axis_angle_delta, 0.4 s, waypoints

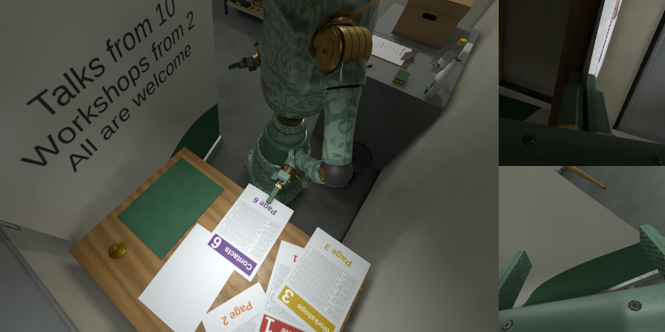R 161 -410 35, 79 -41 -45, -61 -59 -53, 110. L 240 378 8, 76 60 -26, 20 16 97, 2. Base. Camera 419 674 861, -15 -48 -87, -96 29 1

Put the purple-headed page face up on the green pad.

right position: 0.0 0.0 0.0
left position: 0.5 0.4 2.4; rotation: -0.92 0.39 0.00 0.3; gripper: 0.0
base: 0.0 0.0 0.0
